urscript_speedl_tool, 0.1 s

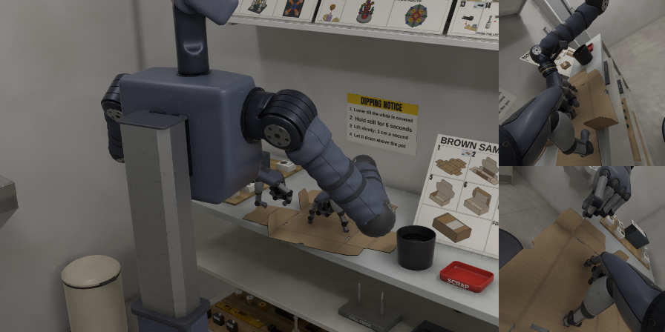R 192 865 1763, 0 100 1, -82 -1 57, 72, tips 15 -13 122, 15 104 124, 6 44 74, -10 40 66, -21 39 60. L 41 804 1762, 19 98 -8, -91 21 36, 30, tips 15 -16 107, 16 -79 107, 6 -44 75, -10 -40 66, -22 -39 60. Base. Camera 878, -2 36 93, 100 4 0

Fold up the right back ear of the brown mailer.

speedl(in_tool([-0.013, -0.072, -0.127, 0.02, -0.12, 0.32]), a=5) # right
rq_move(100) # right
set_thumb([0.018, 0.020, 0.020]) # right
set_index([0.000, 0.000, 0.000]) # right
set_middle([0.000, 0.000, 0.000]) # right
set_ring([0.000, 0.000, 0.000]) # right
set_little([0.000, 0.000, 0.000]) # right
speedl(in_tool([-0.063, -0.036, -0.105, -0.11, -0.02, 0.09]), a=5) # left
rq_move(170) # left
set_thumb([-0.007, 0.018, 0.026]) # left
set_index([-0.010, -0.010, 0.021]) # left
set_middle([0.000, 0.000, 0.000]) # left
set_ring([0.000, 0.000, 0.000]) # left
set_little([0.000, 0.000, 0.000]) # left
set_base([0.000, 0.000, 0.00])
